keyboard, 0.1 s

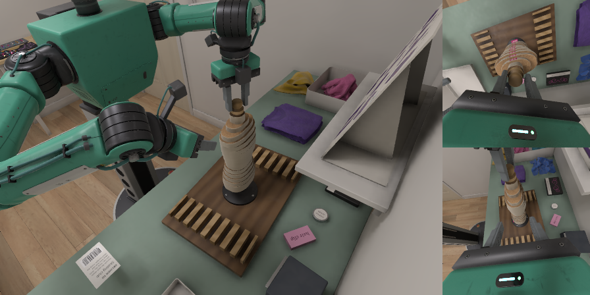R -78 383 433, 43 67 60, 82 0 -58, 59. L 14 378 567, 0 100 -1, 88 1 47, 38. Base. Camera 776, -5 69 73, 100 7 0

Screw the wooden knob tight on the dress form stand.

L> w1 q11
